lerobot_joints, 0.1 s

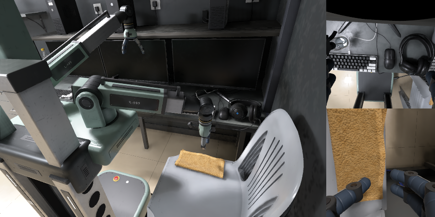R joints 70 77 53 5 -75 -72, 228 -603 763, 9 0 -100, 100 1 9, 28, tips 0 -23 146, 12 22 146, -12 21 147. L joints -20 111 248 0 -111 110, 634 -44 1112, 0 0 -100, 0 -100 0, 126, tips 0 75 145, 12 -74 147, -12 -74 147. Torso joints 603. Camera -469 -697 1433, 77 34 -54, 34 -93 -9
{"right_j1.pos": 70.1, "right_j2.pos": 77.1, "right_j3.pos": 52.5, "right_j4.pos": 5.0, "right_j5.pos": -75.5, "right_j6.pos": -72.2, "right_grip.pos": 22, "right_thumb_x.pos": 0.0, "right_thumb_y.pos": -23.1, "right_thumb_z.pos": 145.7, "right_index_x.pos": 11.5, "right_index_y.pos": 21.7, "right_index_z.pos": 146.3, "right_middle_x.pos": -11.5, "right_middle_y.pos": 21.4, "right_middle_z.pos": 146.9, "left_j1.pos": -20.0, "left_j2.pos": 111.4, "left_j3.pos": 248.0, "left_j4.pos": 0.0, "left_j5.pos": -111.3, "left_j6.pos": 110.1, "left_grip.pos": 100, "left_thumb_x.pos": 0.0, "left_thumb_y.pos": 75.2, "left_thumb_z.pos": 145.4, "left_index_x.pos": 11.5, "left_index_y.pos": -74.1, "left_index_z.pos": 146.5, "left_middle_x.pos": -11.5, "left_middle_y.pos": -74.1, "left_middle_z.pos": 146.5, "t1.pos": 603.3}

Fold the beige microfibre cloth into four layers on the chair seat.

{"right_j1.pos": 70.6, "right_j2.pos": 78.3, "right_j3.pos": 53.6, "right_j4.pos": 5.1, "right_j5.pos": -76.8, "right_j6.pos": -72.5, "right_grip.pos": 22, "right_thumb_x.pos": 0.0, "right_thumb_y.pos": -23.1, "right_thumb_z.pos": 145.8, "right_index_x.pos": 11.5, "right_index_y.pos": 21.9, "right_index_z.pos": 146.3, "right_middle_x.pos": -11.5, "right_middle_y.pos": 22.1, "right_middle_z.pos": 147.0, "left_j1.pos": -20.0, "left_j2.pos": 111.4, "left_j3.pos": 248.1, "left_j4.pos": 0.0, "left_j5.pos": -111.3, "left_j6.pos": 110.1, "left_grip.pos": 100, "left_thumb_x.pos": 0.0, "left_thumb_y.pos": 75.2, "left_thumb_z.pos": 145.4, "left_index_x.pos": 11.5, "left_index_y.pos": -74.1, "left_index_z.pos": 146.5, "left_middle_x.pos": -11.5, "left_middle_y.pos": -74.1, "left_middle_z.pos": 146.5, "t1.pos": 603.2}
